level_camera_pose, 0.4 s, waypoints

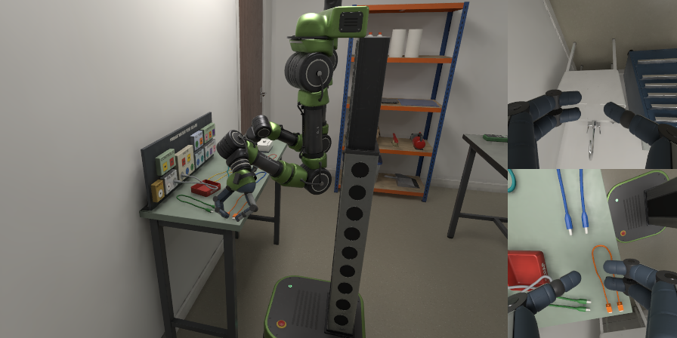R -43 571 1379, -5 100 -1, 89 4 -46, 27, tips 0 -22 130, 12 21 130, -12 21 130. L -70 497 839, -28 80 -53, 89 1 -45, 27, tips 0 23 129, 12 -21 131, -12 -21 131. Base. Camera 1544, 0 37 93, 100 0 0
R489643595495600499589504454027t500500500i500500500m500500500 L482624460472580447589501455027t500500500i500500500m500500500 B500500500

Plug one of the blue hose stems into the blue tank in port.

R490643597494600498589504454027t500499500 L483623463472580447589501455027 B500435500
